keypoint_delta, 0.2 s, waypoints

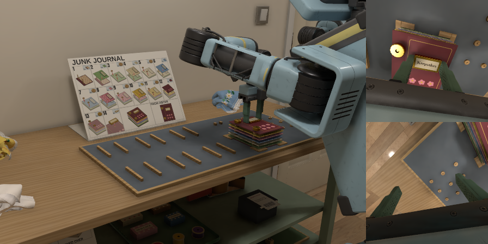R 449 360 1409, 0 100 0, -98 0 -19, 110. L 256 431 1341, 0 100 0, 81 0 59, 51. Base. Camera 514, 1 32 95, 100 -3 0

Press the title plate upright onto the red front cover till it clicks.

R500500500 L500498501493500493508500504 B500500500
